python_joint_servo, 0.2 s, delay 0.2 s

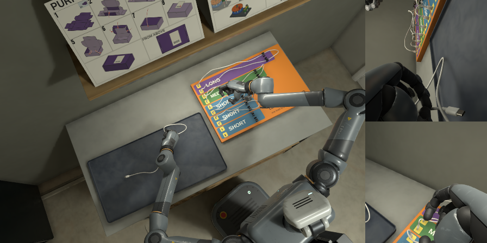R joints 93 91 -108 120 80 -19 64, 594 -216 179, -1 50 -87, 100 3 0, 13, tips 17 26 107, 26 67 109, 6 44 75, -13 40 67. L joints 56 60 -82 97 19 -12 11, 668 110 58, 66 4 -75, -19 97 -11, 0, tips 18 -38 108, 24 -50 109, 6 -45 63, -14 -43 56. Torso joints 650. Base. Camera 286 218 1508, 25 -14 -96, -63 -77 -5
right.servo_j([1.627, 1.587, -1.892, 2.086, 1.401, -0.332, 1.109])
right.gripper.move(0.013)
right.move_thumb(0.017, 0.026, 0.107)
right.move_index(0.026, 0.067, 0.109)
right.move_middle(0.006, 0.044, 0.075)
right.move_ring(-0.013, 0.040, 0.067)
left.servo_j([0.986, 1.050, -1.438, 1.700, 0.334, -0.205, 0.186])
left.gripper.move(0.000)
left.move_thumb(0.018, -0.038, 0.108)
left.move_index(0.024, -0.050, 0.109)
left.move_middle(0.006, -0.045, 0.063)
left.move_ring(-0.014, -0.043, 0.056)
torso.move(0.650)
base.move(0.000, 0.000, 0.000)

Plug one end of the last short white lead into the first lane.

left.servo_j([0.957, 1.074, -1.427, 1.650, 0.249, 0.000, 0.067])
left.move_thumb(0.018, -0.048, 0.104)
left.move_index(0.023, -0.041, 0.103)
left.move_ring(-0.013, -0.042, 0.057)
